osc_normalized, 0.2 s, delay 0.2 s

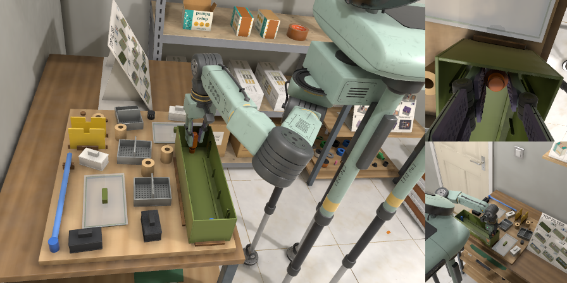R 517 -64 92, 0 0 -100, -99 -17 0, 25. Base. Camera 730 754 779, -24 -74 -63, -97 18 16

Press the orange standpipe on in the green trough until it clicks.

[0.000, -0.001, -0.058, 0.000, 0.000, 0.000, 1.00, 0.000, 0.000, 0.000]
